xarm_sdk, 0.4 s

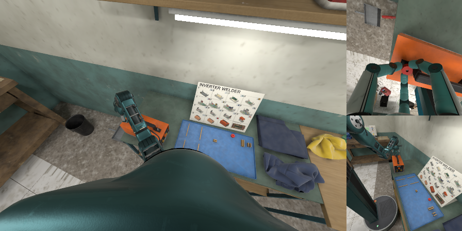R 439 380 150, -1 0 -100, -38 -92 0, 21, tips 0 -14 148, 18 10 151, -19 11 151. Base. Camera 98 12 804, 53 10 -84, 19 -98 0
arm.set_servo_cartesian([438.9, 379.6, 150.4, 179.8, 0.4, -22.4])
arm.set_gripper_position(122)
arm.move_thumb(0.0, -14.1, 148.0)
arm.move_index(17.6, 10.1, 150.5)
arm.move_middle(-19.2, 11.1, 151.3)
base.move(0.0, 0.0, 0.0)

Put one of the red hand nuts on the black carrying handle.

arm.set_servo_cartesian([435.5, 382.4, 150.5, 179.7, 0.0, -4.0])
arm.set_gripper_position(221)
arm.move_thumb(0.0, -27.0, 152.6)
arm.move_index(23.8, 13.3, 152.6)
arm.move_middle(-24.4, 14.2, 152.4)
